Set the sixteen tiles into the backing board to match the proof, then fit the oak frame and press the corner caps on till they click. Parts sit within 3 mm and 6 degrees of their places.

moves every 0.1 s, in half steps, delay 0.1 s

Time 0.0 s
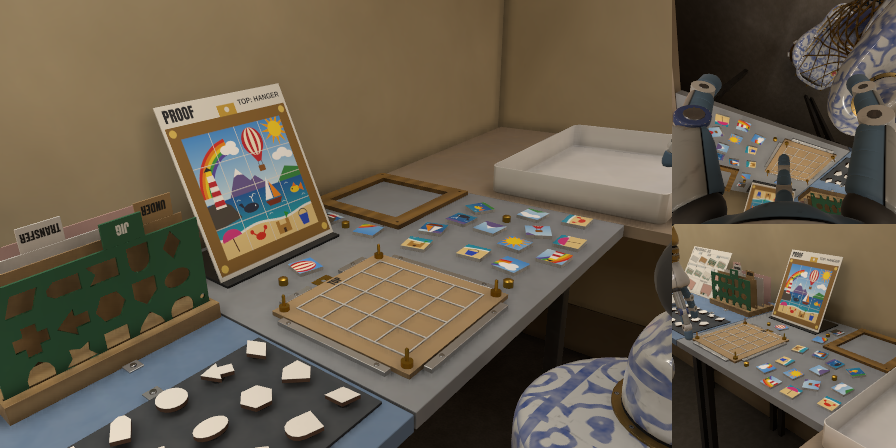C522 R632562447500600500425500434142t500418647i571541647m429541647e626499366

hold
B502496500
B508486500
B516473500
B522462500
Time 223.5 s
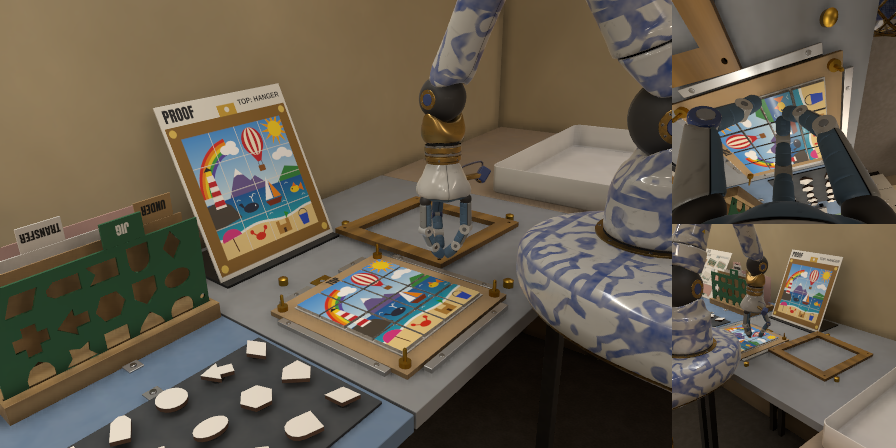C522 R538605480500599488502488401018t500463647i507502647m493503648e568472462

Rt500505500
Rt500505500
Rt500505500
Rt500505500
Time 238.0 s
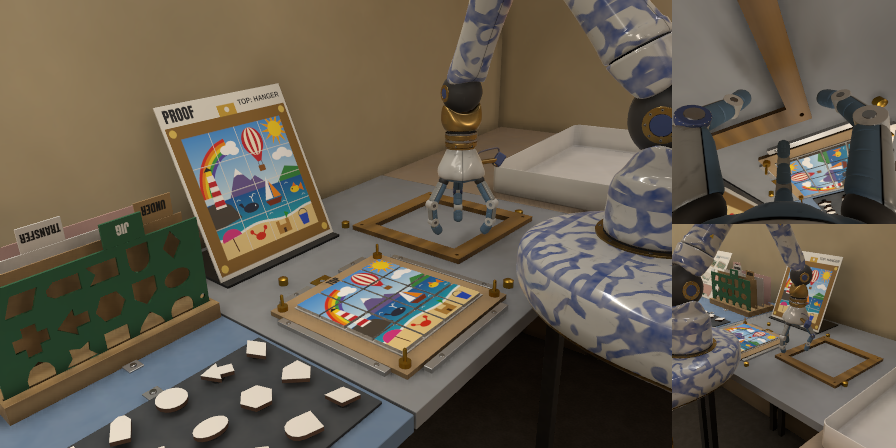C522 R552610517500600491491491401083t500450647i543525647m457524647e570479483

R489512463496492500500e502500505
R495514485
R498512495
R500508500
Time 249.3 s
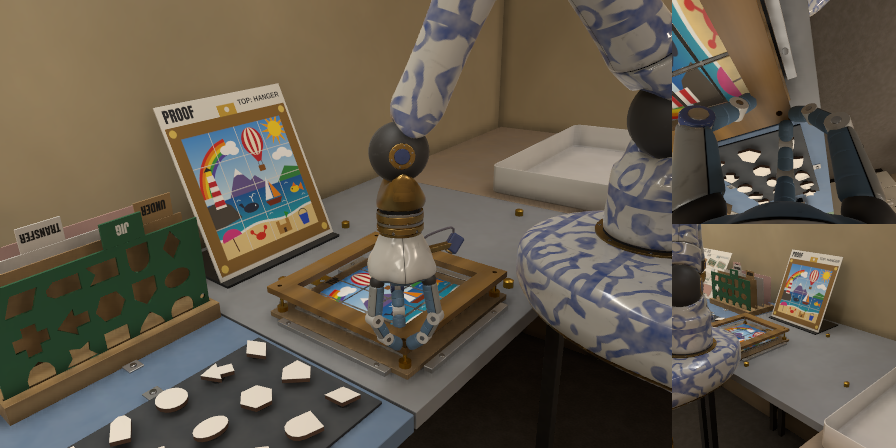C522 R514610422500599490501490401029t500458646i511508644m491508645e556478437

hold
hold
hold
R500504500
R500508500
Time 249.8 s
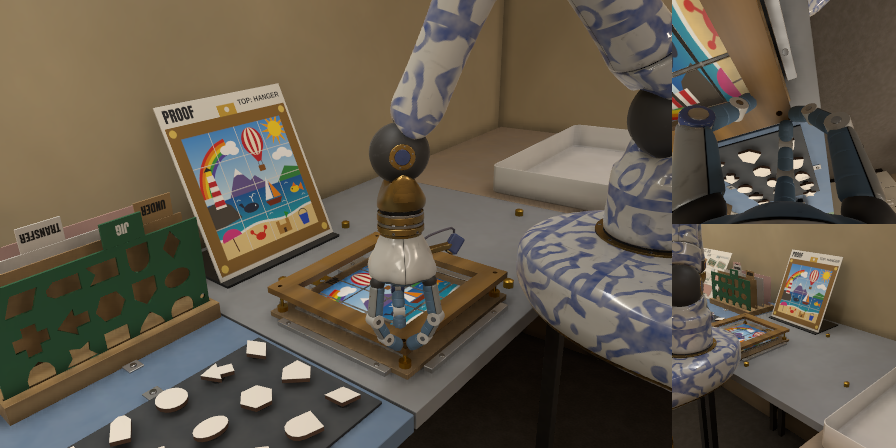C522 R514610422500599490501490401029t500458646i511508644m491508645e556478437

R500508500
R500506500
R500508500
R500506500
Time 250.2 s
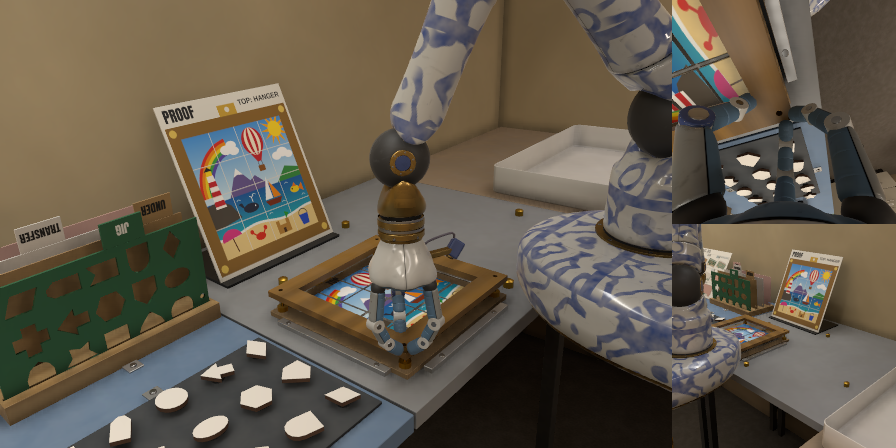C522 R514612422500599490501490401029t500458646i511508644m491508645e554479437

R499504502
hold
hold
hold
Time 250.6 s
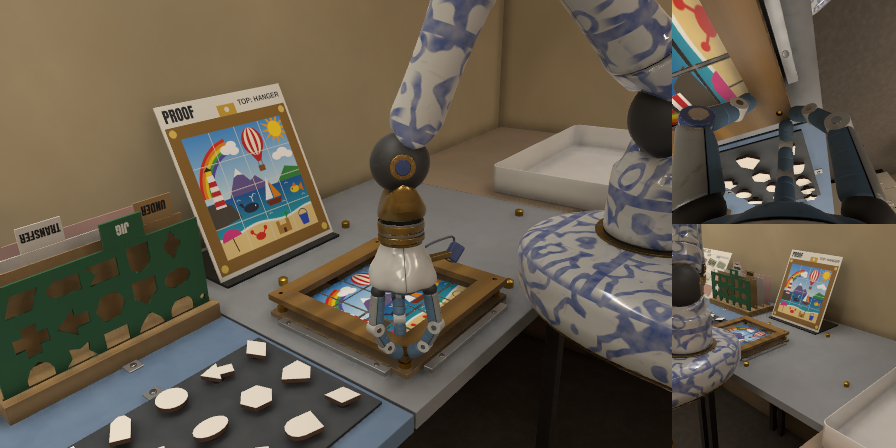C522 R514613422500599490501490401029t500458646i511508644m491508645e553480437

R500502500
R500504500
R500508500e497506492
R500510500e494508493
R500508500e495506491
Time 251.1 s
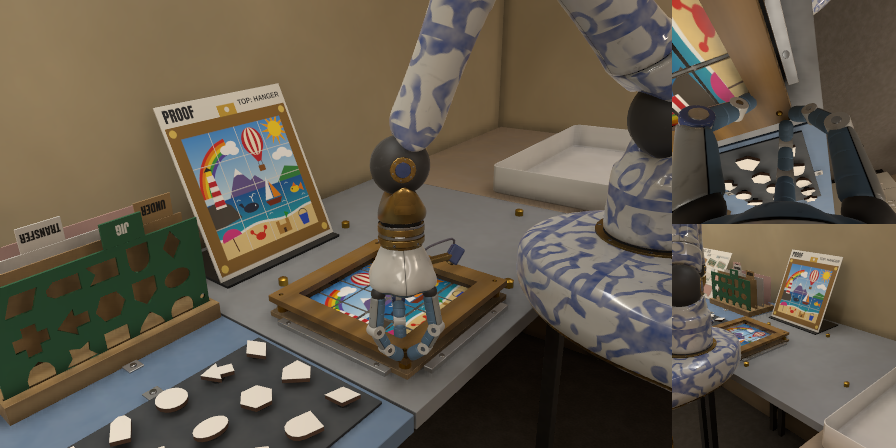C522 R514614422500599490500490401029t500458646i511508644m491508645e553481437

R500506500e495504491
R500504500e497504492
Re499504493
R500504500e499504493
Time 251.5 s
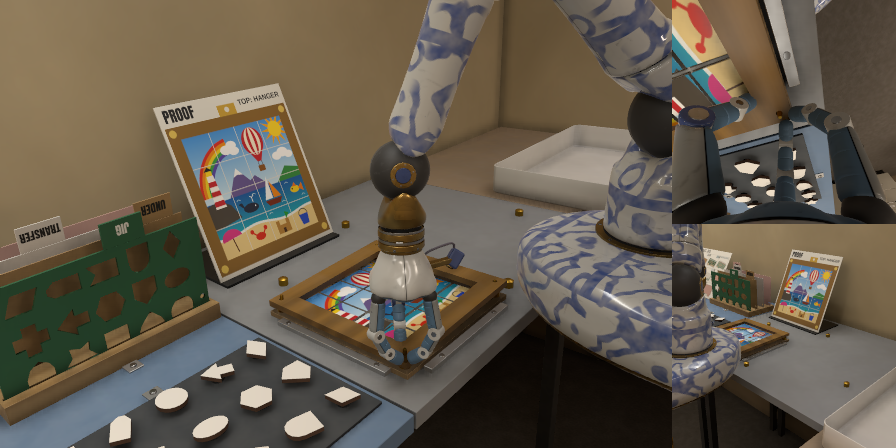C522 R514615422500600490501490400029t500458646i511508644m491508645e552482437

Re499504493
Re499504493
Re499504493
Re499504493
Re499504493
R500506500500500500500t500532489m530480471e497502492
Rt500524493i482488485m518487484e497502492
Rt500508499i508503499m491502499
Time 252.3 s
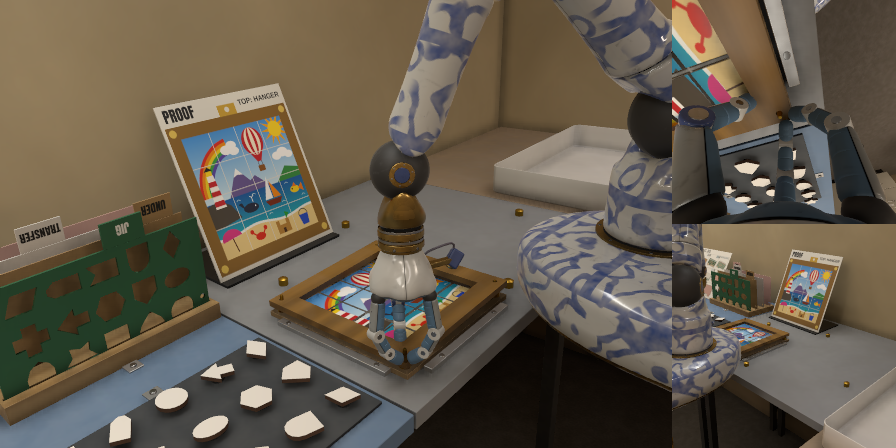C522 R514615422500599489500489401029t500458646i511508644m491508645e552482437

Rt500496501i528514502m470515502
Rt500494501i532516503m465516502
R501502498500500500500t500492501i529515503m468516502
Rt500492501i513507500m486507500
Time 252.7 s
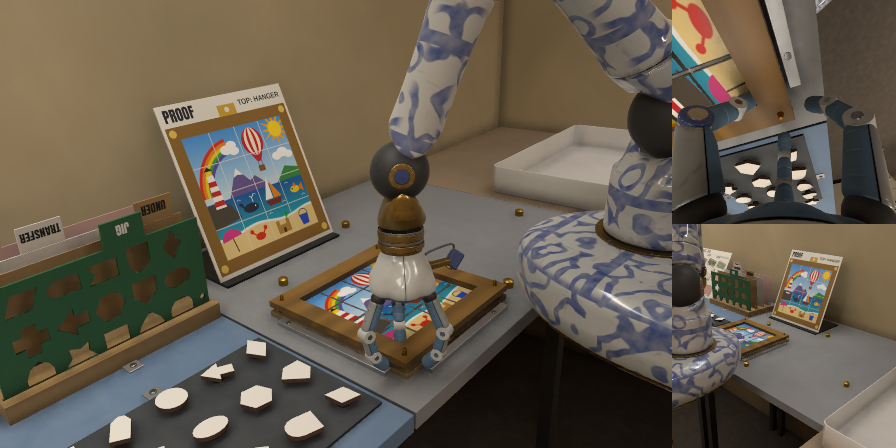C522 R514616422500600490500490400067t500456646i535520647m465520647e552482436

R500504500i503502500m497502500
Rt500492501i501501500m500501500
R502500501t500492501
R502496501t500492501
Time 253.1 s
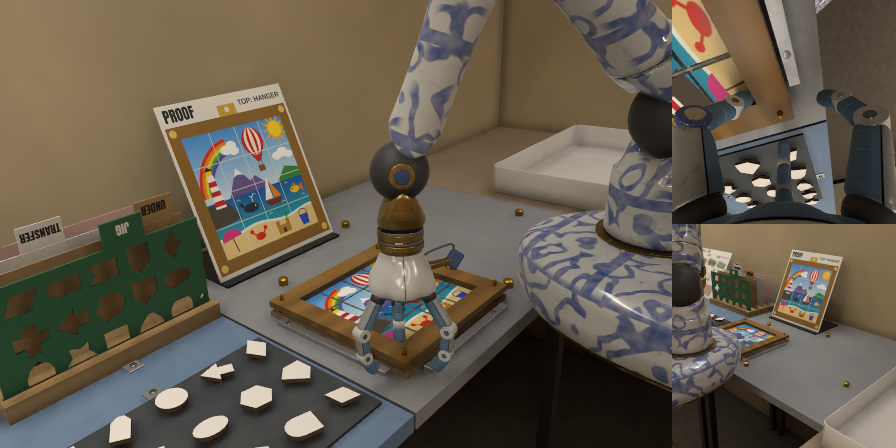C522 R514616421500600490500490400082t500452647i543525647m457525646e552482436

R502488501
R499478502t500500499i498499500m502498500
R494470510t500509499i493496500m507495500
R482468527t500511499i490494500m510494500
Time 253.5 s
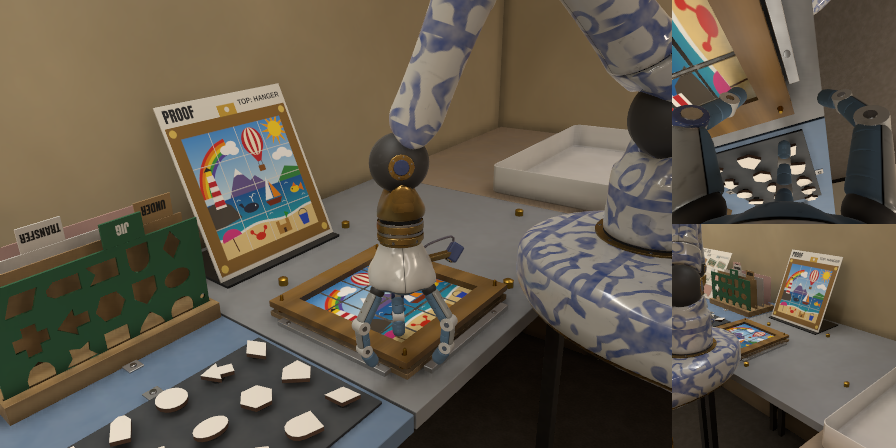C522 R514612422500599490500490401086t500446647i543525647m458525646e553480437

R459476559502500501500t500512500i490494500m510494500
R439486588504500500500t500512500i490494500m510494500
R431496602504502500500t500512500i489494500m510494500e471522534
R430498605504502500500t500512500i489494500m510494500
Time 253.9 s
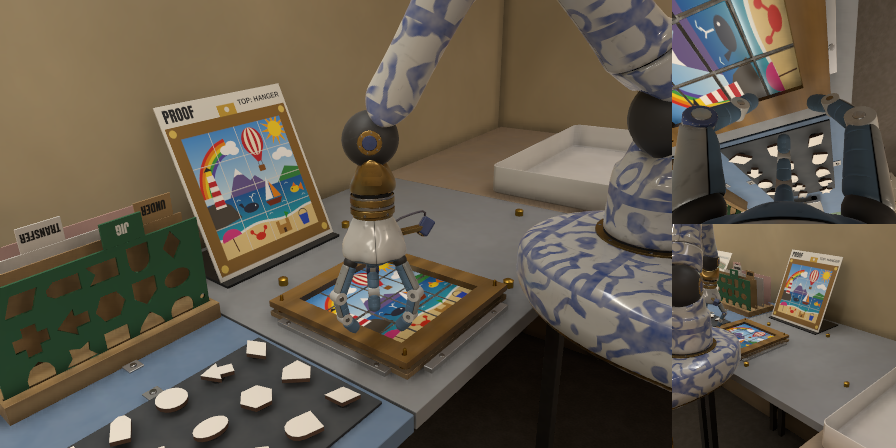C522 R504608436500600492500492400058t500461647i531518647m469518646e553480443

R430500605504502500500t500512500i491495500m509495500
R430500605506502500500t500507500i495497500m504498500
R428500605t500505500i497498500m503499500
R428500603506502502500i496498499m504498499
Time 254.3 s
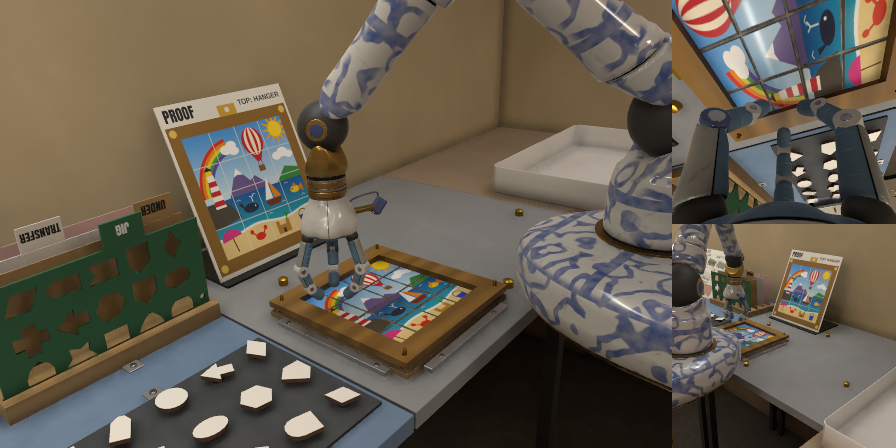C522 R489608459501600495499495400035t500473646i522513647m478513647e546487451

R430502605507502503500t500508497i489494495m511494495e464552535
R430504603t500501499i498498499m502499499e462560534
R434510594506500502500t500500501i502501501m498501501e463566539
R442518585e467568539
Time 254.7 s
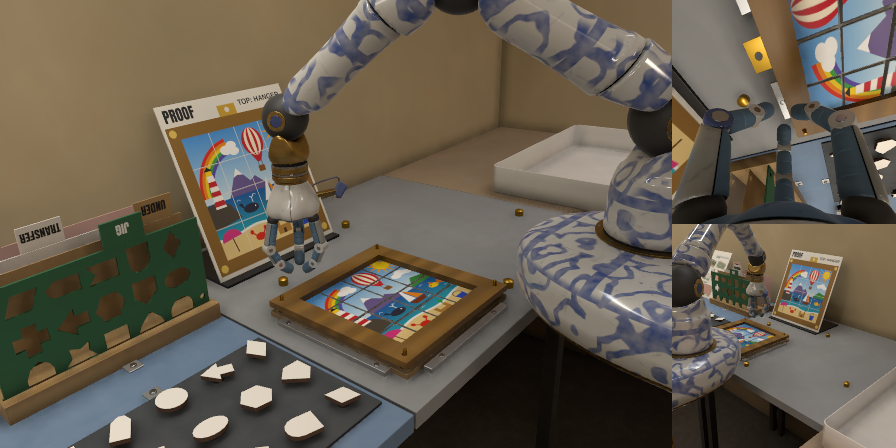C522 R474608482501600498498498400023t500478645i516509644m484509644e538498460

R461526555504502501500t500499501
R480530529
R492524510
R497514503
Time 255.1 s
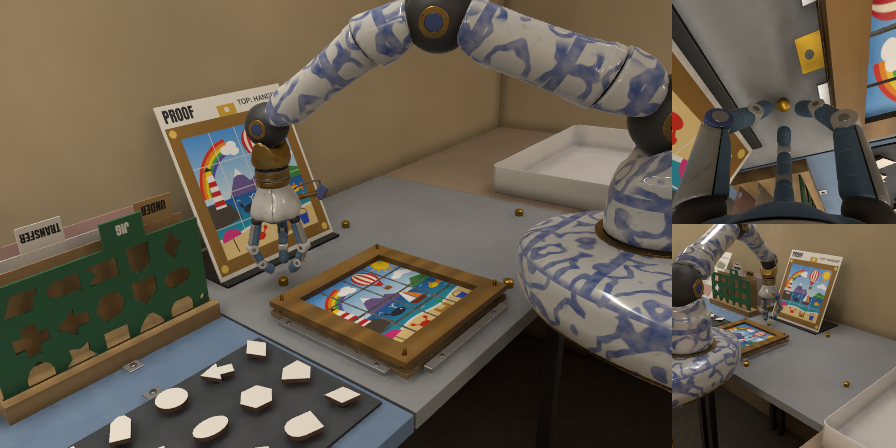C522 R467614493501600500497500400031t500476647i520512647m480512646e532511467

R500508500
R500506500
hold
hold
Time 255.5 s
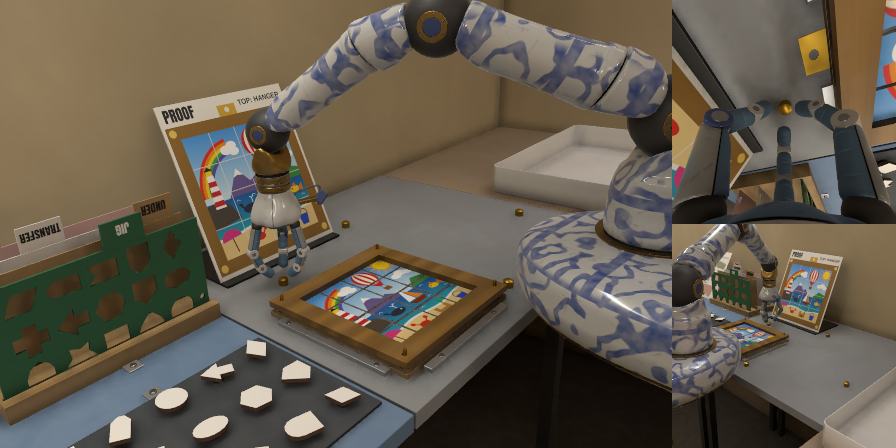C522 R466616493500600500497500400031t500476646i520512647m480512646e532513467

R501498498
hold
R500502500
R500512500
R501522498
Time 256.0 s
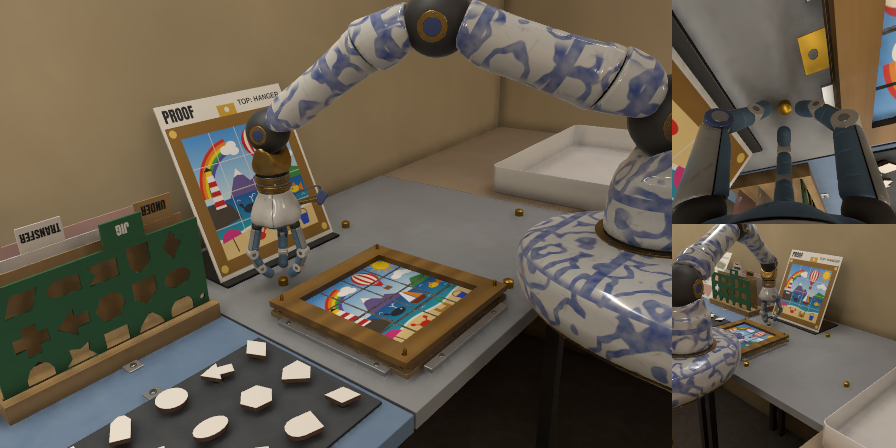C522 R466616493500600500497500400031t500476646i520512647m480512646e532513467

R501524498
R501520498
R500514500
R500508500
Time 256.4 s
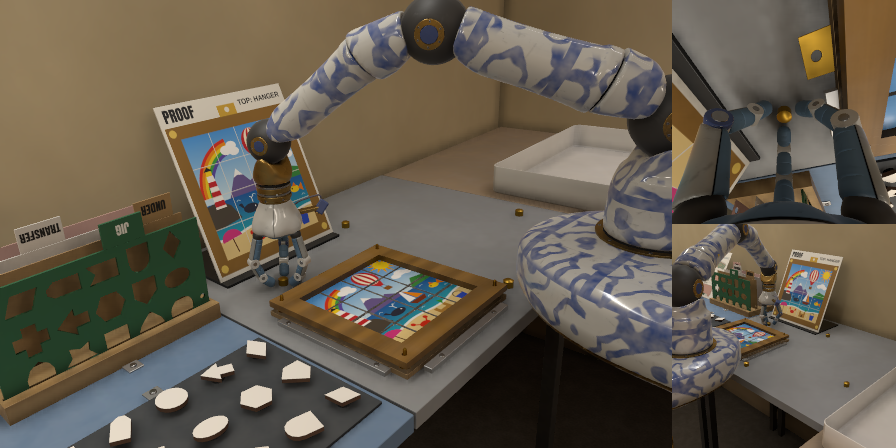C522 R466620493500600500497500400031t500476646i520512647m480512646e531515467

R500506500
Ri501500500
hold
Ri501501501m499501501
Rt500502501i499499501m501499501
R500502500t500502499i498499499m502498499
R500498500t500506498i493496497m507495497
Rt500510496i487493494m513492494
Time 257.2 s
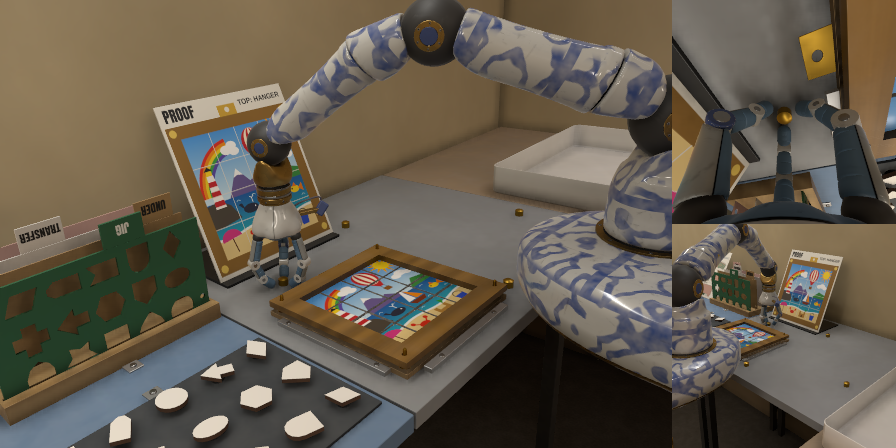C522 R466621493500600500497500400028t500478646i520511646m481511646e531516467

Rt500509497
hold
Rt500505499i494497498
hold
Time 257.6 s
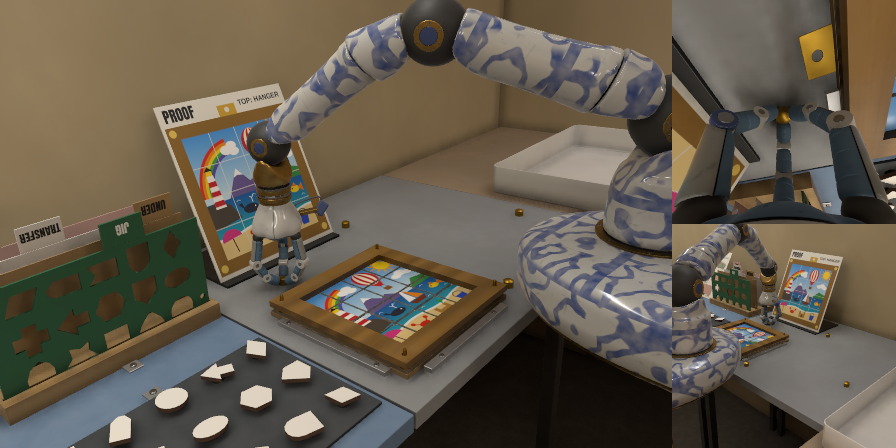C522 R466621493500600500497500400013t500484644i513507643m488507643e531515467

Rt500505498
R500496500i494496497m506497497
R500480500
R502458494
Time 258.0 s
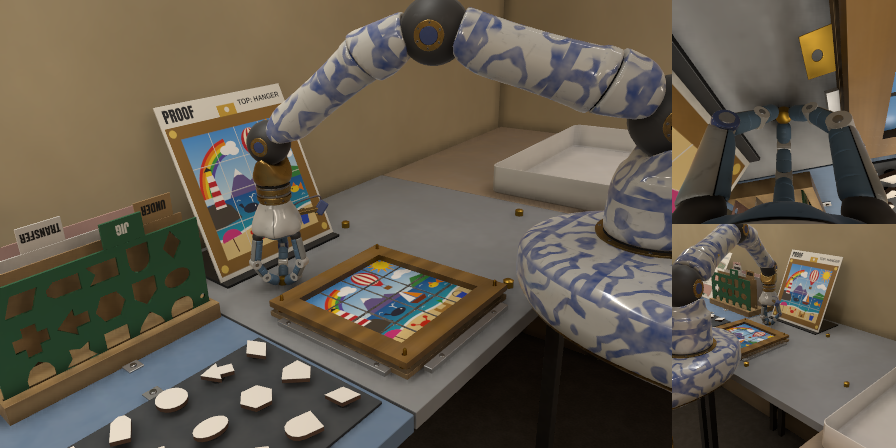C522 R466620493500600500497500400013t500484645i513507644m488507643e531515467

R503434471
R504422441
R508444411
R511476397
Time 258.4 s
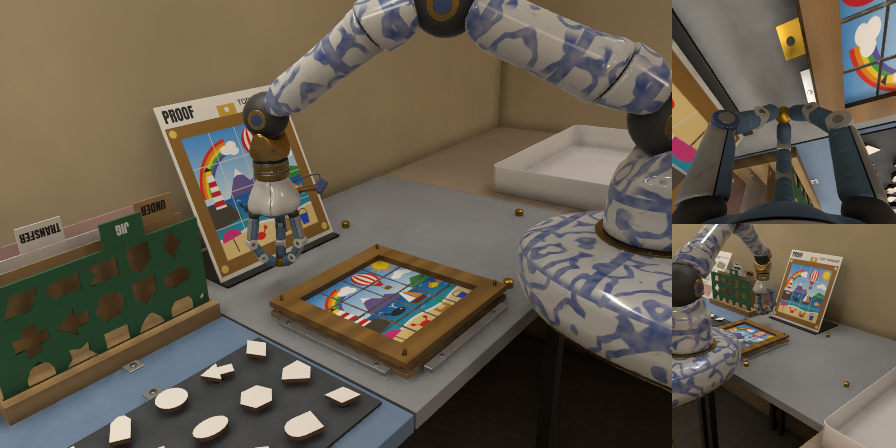C522 R467606484499600500497500400013t500484645i513507644m488507643e534506463

R508494411
R506498438
R504500463
R503502482
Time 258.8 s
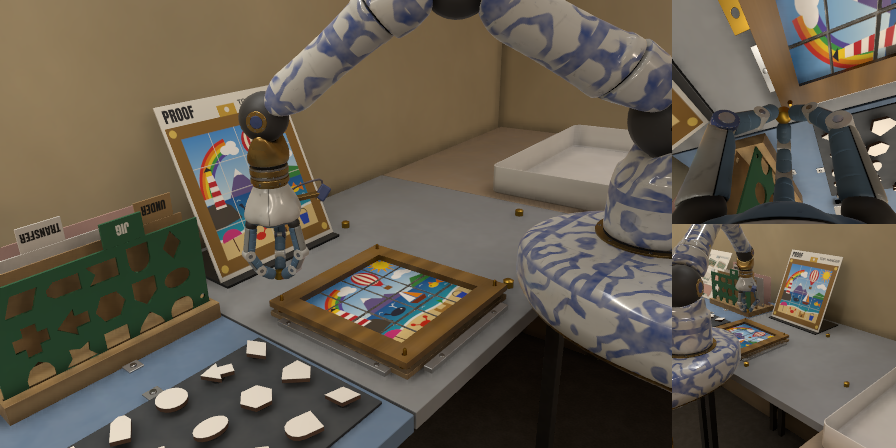C522 R469605467500600501497501400013t500484645i513507644m488507643e536499454

R501504492
hold
R500502500
hold
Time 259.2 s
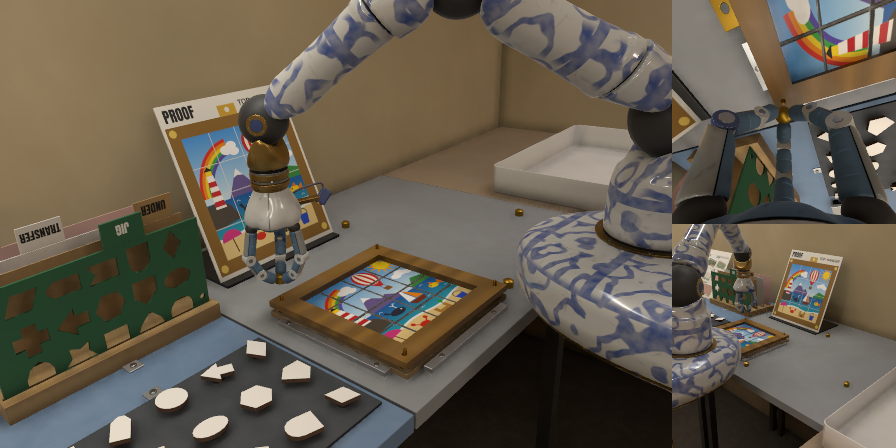C522 R469606465500600500497500400013t500484645i513507644m488507643e536499452

hold
R500500500
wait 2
R498512499
R498524499
R498524499
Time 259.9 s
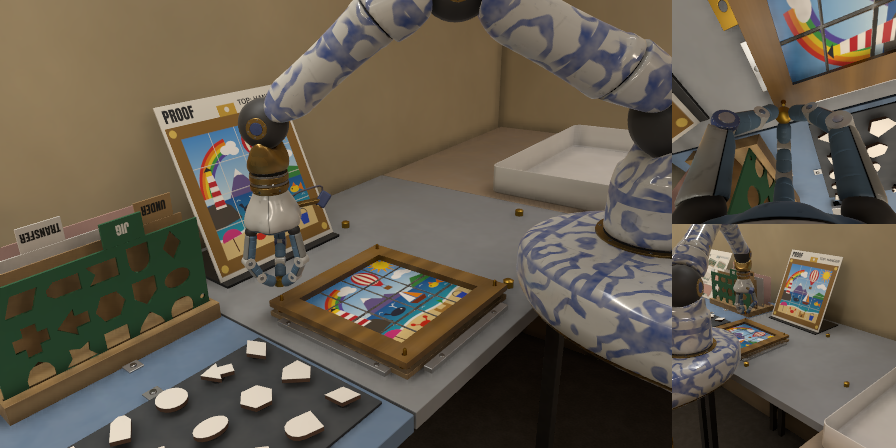C522 R468607465500600500497500400013t500484645i513507644m488507643e536500453

R500516500
R500512500e496506494
R500510500e496506494
R500508500e497504497
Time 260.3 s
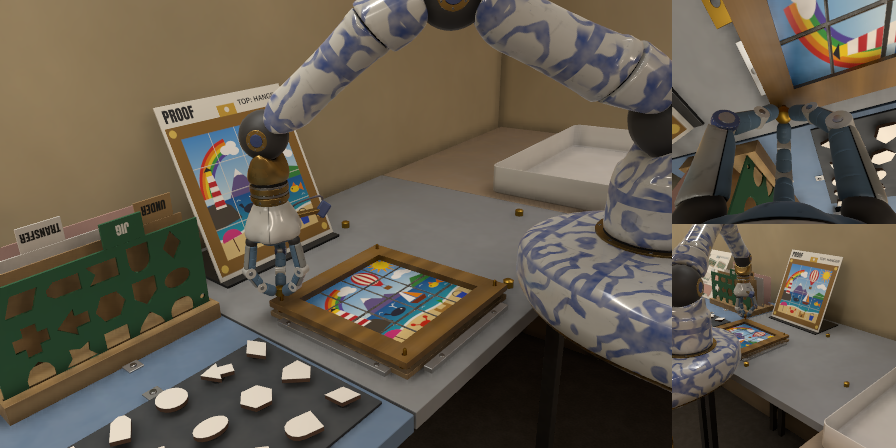C522 R468611465500600500497500400013t500484645i513507644m488507643e534503452

R502508501
Ri493497497m505496498
R500502500
R500500500
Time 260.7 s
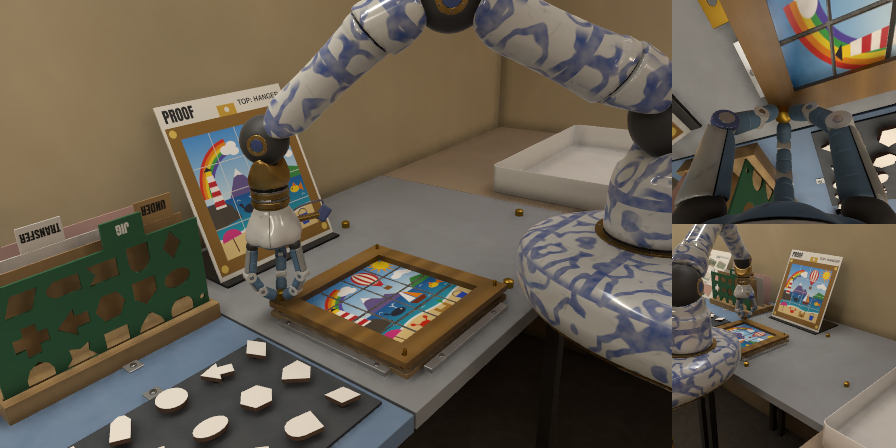C522 R468613465500600500497500400013t500484645i512507644m488507644e534503452

hold
hold
R500502500
R500506500
